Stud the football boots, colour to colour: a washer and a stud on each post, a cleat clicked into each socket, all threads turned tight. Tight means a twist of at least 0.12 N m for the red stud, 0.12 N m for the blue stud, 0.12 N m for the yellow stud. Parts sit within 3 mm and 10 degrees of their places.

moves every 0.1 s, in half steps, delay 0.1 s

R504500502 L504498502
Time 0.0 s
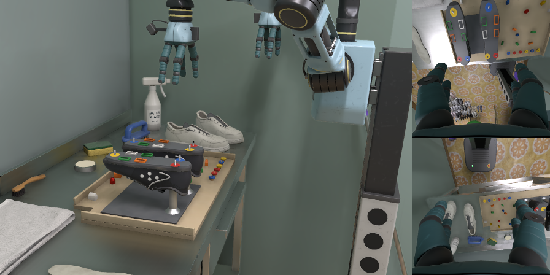C517 R549529597500600500466500406112t519434631i519566631m481566631r481434631e579489666 L483539520500600500534500594112t519566631i519434631m481434631r481566631e549493481

L504496502
Re498496501 L504492502e498492501
Re497490502 L503484501e498484501
R503500501e493484504 L503476501e498476501
R503502501e493478507 L503468501e498468501
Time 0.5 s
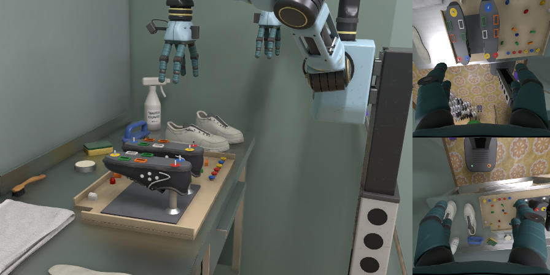C517 R549529597500600500466500406112t519434631i519566631m481566631r481434631e579488666 L483538520500600500534500594112t519566631i519434631m481434631r481566631e549491481

Re493474507 L504460502e498462501
Re491470508 L504454502e498456501
Re491466508 L504450502e498452501
Re491464508 L504448502e498448501
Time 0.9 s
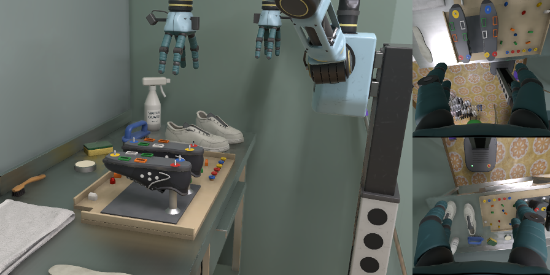C517 R549530597500600500466500406112t519434631i519566631m481566631r481434631e578483668 L483531520500600500534500594112t519566631i519434631m481434631r481566631e549484481

Re490464507 L503446501e498448501
Re490464507 L503446501e498448501
R504498502e490464507 L503448501e498448501
Re489466505 L504452502e498450501
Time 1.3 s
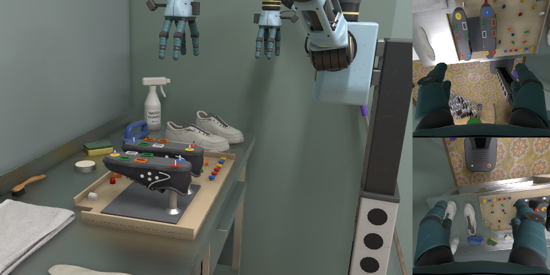C517 R549530597500600500466500406112t519434631i519566631m481566631r481434631e576477669 L483522520500600500534500594112t519566631i519434631m481434631r481566631e549475481

Re491470504 L504456502e498456501
R504498502e492476503 L504462502e498464501
Re494480502 L504470502e498472501
L504478502e498480501
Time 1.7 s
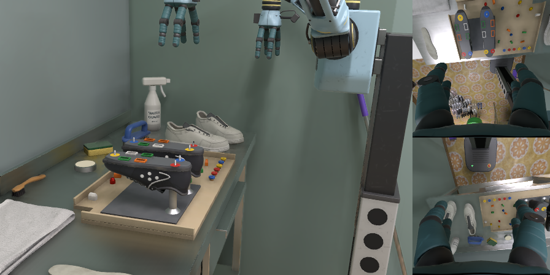C517 R549529597500600500466500406112t519434631i519566631m481566631r481434631e575472669 L483515520500600500534500594112t519566631i519434631m481434631r481566631e549468481

hold
hold
hold
hold
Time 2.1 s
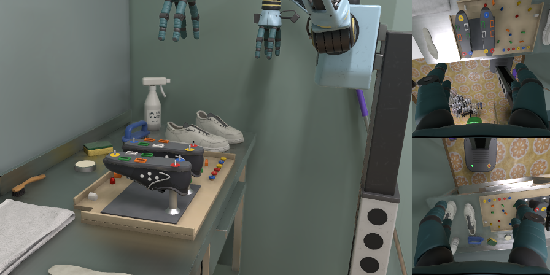C517 R549530597500600500466500406112t519434631i519566631m481566631r481434631e575471669 L483514520500600500534500594112t519566631i519434631m481434631r481566631e549467481

B500502502
B502507507
B504515514
B506523523
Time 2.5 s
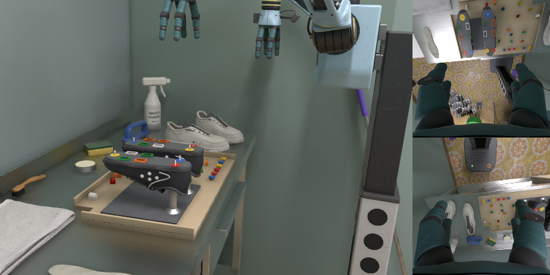C517 R548529594500600500468500405112t519434631i519566631m481566631r481434631e571471666 L483513516500600499532501595112t519566631i519434631m481434631r481566631e549467477

B508531531
B510539538
B511545543
L503500493 B511550548
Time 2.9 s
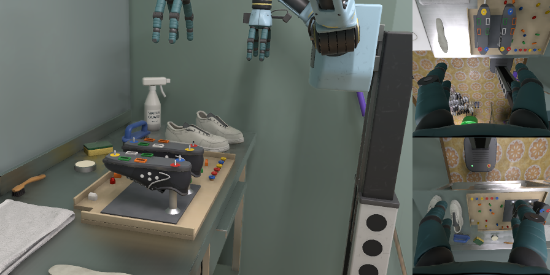C517 R536530572500600500478500402112t519434631i519566631m481566631r481434631e552471646 L480514486500600500522500598112t519566631i519434631m481434631r481566631e551467456

B512553553
B512556556
B513558557
B513558556
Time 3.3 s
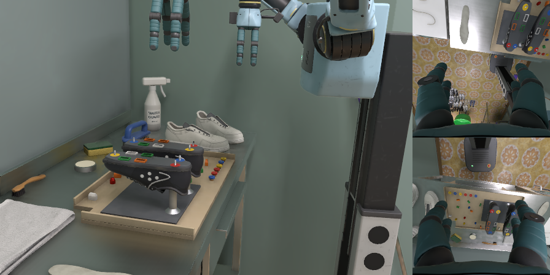C517 R525529536500600500495500400112t519434631i519566631m481566631r481434631e528471613 L485513443500600500505500600112t519566631i519434631m481434631r481566631e559467425

B513557556
B512555554
B511551550
B510546545
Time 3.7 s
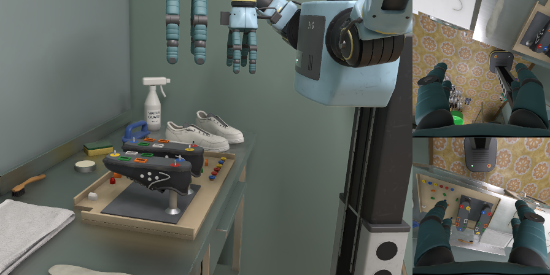C517 R520530500500600500511500401112t519434631i519566631m481566631r481434631e511471576 L495514401500600500489500599112t519566631i519434631m481434631r481566631e572467397

B510540540
B509534534
B507527526
B504519518
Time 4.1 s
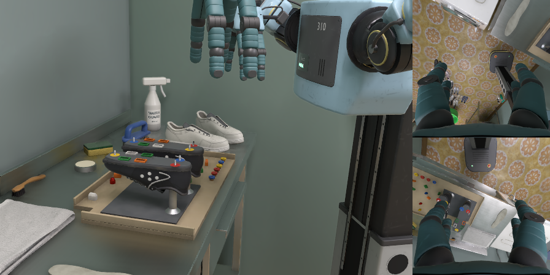C517 R520529477500600500522500402112t519434631i519566631m481566631r481434631e502471552 L506514376500600500478500598112t519566631i519434631m481434631r481566631e582467380

B502510510
hold
hold
hold
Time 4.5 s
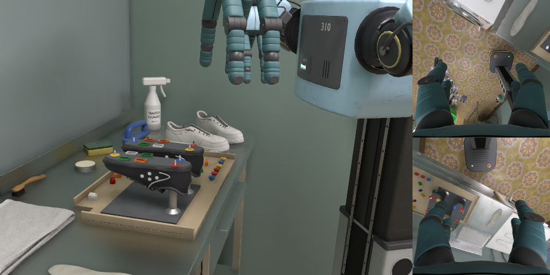C517 R521529474500600500524500403112t519434631i519566631m481566631r481434631e502471548 L508513372500600500477500597112t519566631i519434631m481434631r481566631e584467377

hold
hold
hold
hold
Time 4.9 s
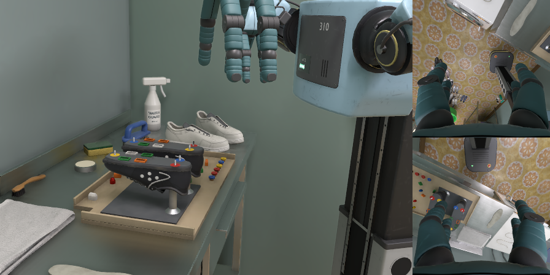C517 R520529473500600500524500403112t519434631i519566631m481566631r481434631e502471547 L508514372500600500477500597112t519566631i519434631m481434631r481566631e584467377

hold
hold
hold
hold
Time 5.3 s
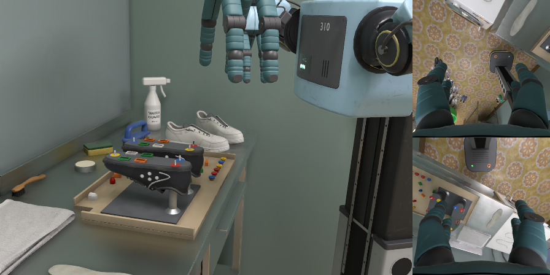C517 R521529474500600500524500403112t519434631i519566631m481566631r481434631e502471548 L508513373500600500477500597112t519566631i519434631m481434631r481566631e584467377

hold
hold
R499506513t500511500i500490500m500490500r500510500
R495516528500498500500t500512500i500488500m500488500r500512500
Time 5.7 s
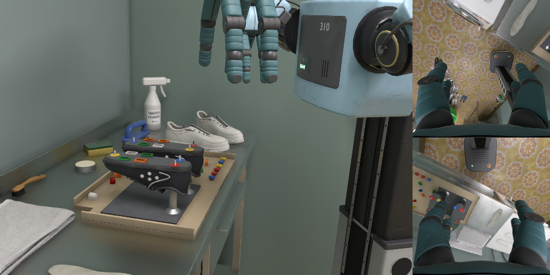C517 R520530474500600500524500403111t519437632i519564631m481564631r481436631e501471548 L508514372500600500477500597112t519566631i519434631m481434631r481566631e584467377

R489528548498496501500t500511500i500489500m500489500r500511500
R484540562498494501500t500511499i500490499m500490499r500510499
R478552575501492502500t500511500i500489500m500489500r500511500
R472562584501490502500t500511500i500489500m500489500r500511500e496538580
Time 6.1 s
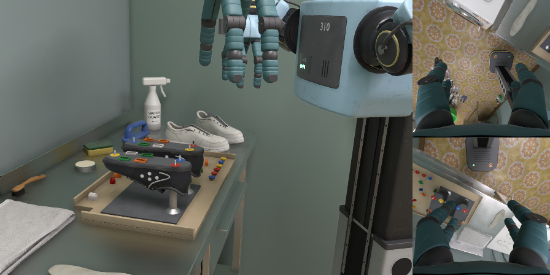C517 R518536482500600499526500404080t519453631i519549631m481549631r481451631e500475557 L508513372500600500477500597112t519566631i519434631m481434631r481566631e584467377

R469568586501488502500t500512500i500489500m500489500r500511500e502540585
R465570587500488500500t500511500i500489500m500489500r500511500
R464570585500488500500t500512500i500489500m500489500r500511500
R461572585500486500500t500512500i500489500m500489500r500511500
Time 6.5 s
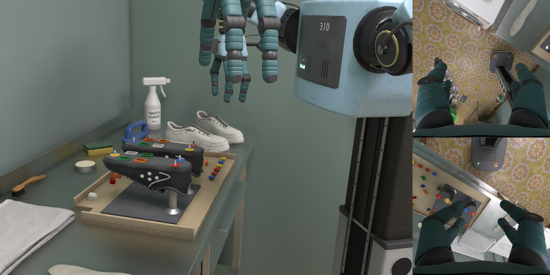C517 R512547496500600499533499406053t519467631i519537631m481537631r481463631e501483572 L508514372500600500477500597112t519566631i519434631m481434631r481566631e584467377

R459572586503484501500t500511500i500488500m500488500r500512500
R459570586503482501500t500506500i500489500m500489500r500511500
R460568587503480501500t500503500i500494500m500494500r500506500
R461566589503478501500t500503499i500496499m500496499r500504499e547550577
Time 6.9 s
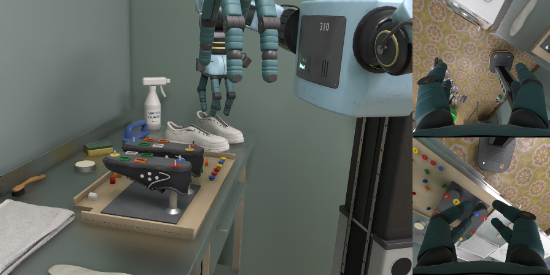C517 R505560510500600499542499409031t519477631i519525632m481525632r481475632e506494587 L508513372500600500477500597112t519566631i519434631m481434631r481566631e584467377

R465564591503476501500t500501500e556548578
R470562595501476502500i500498500m500498500r500502500e564548570
R477560598501476502500i500499500m500499500r500501500
R484560601501476502500
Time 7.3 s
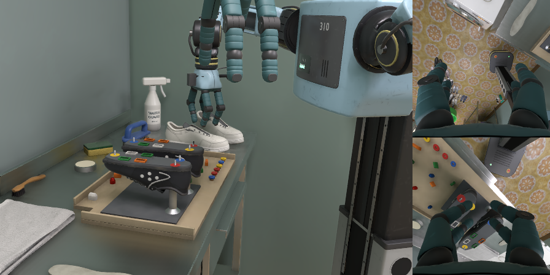C517 R499570526501600499555499416028t519478631i519523631m481523631r481477631e517502599 L508513372500600500477500597112t519566631i519434631m481434631r481566631e584467377

R492558602501478502500
R499560602501480502500
R510566597503484501500
R517574590503490501500
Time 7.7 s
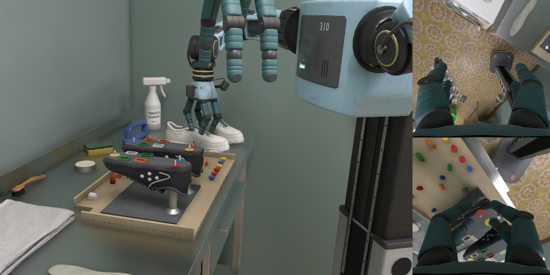C517 R498581542501600499564499423028t519478631i519522631m481523631r481478631e533511609 L508513373500600500477500597112t519566631i519434631m481434631r481566631e584467377

R521586573502498503500
R522596557501504504500
R521602541497510507500
R516602530496516508500e504500502
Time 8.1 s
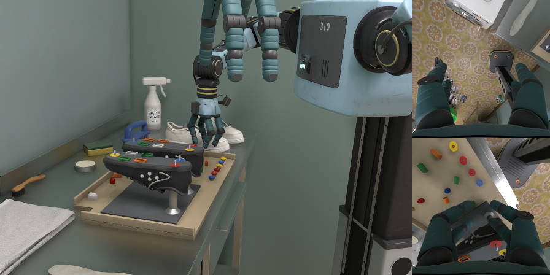C517 R502596553499600499564500423028t519478631i519522631m481523631r481478631e543514612 L508513373500600500477500597112t519566631i519434631m481434631r481566631e584467377

R513592523494518509500e493498500
R510578515494518509500e482500498
R510560510496514508500
R507544507496510505500
